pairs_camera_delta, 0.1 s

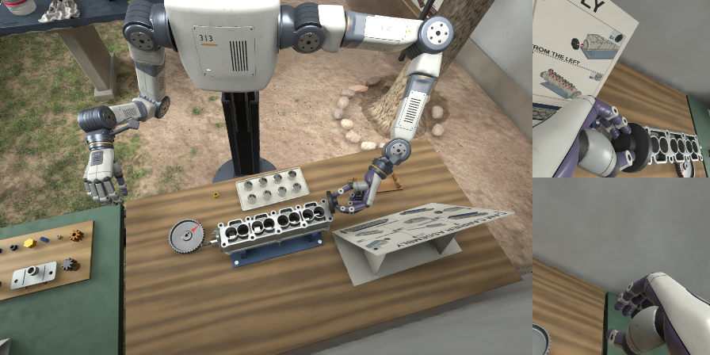R -416 53 767, 18 82 54, 6 54 -84, 26, tips 16 26 125, 21 67 126, 4 67 125, -12 68 122, -27 70 110. L 221 71 821, -94 24 23, -25 -97 0, 20, tips 15 -28 124, 24 -62 126, 5 -65 125, -11 -43 56, -22 -42 51. Base. Camera 950, 1 -49 -87

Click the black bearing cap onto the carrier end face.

R: position x=+0 y=+0 z=+0 grip=-1 thumb thumb_x=+0 thumb_y=+0 thumb_z=+0 index index_x=+0 index_y=+0 index_z=+0 ring ring_x=+0 ring_y=+0 ring_z=+0 little little_x=+0 little_y=+0 little_z=+0 | L: position x=+19 y=-4 z=+5 rotation rx=+1.2 ry=-3.4 rz=-0.4 grip=-15 thumb thumb_x=+5 thumb_y=-37 thumb_z=-16 index index_x=-4 index_y=+20 index_z=-8 middle middle_x=+0 middle_y=+19 middle_z=-9 ring ring_x=+0 ring_y=+0 ring_z=+0 little little_x=+1 little_y=+1 little_z=+1 | base forward=+0 left=+0 turn_left=+0.0
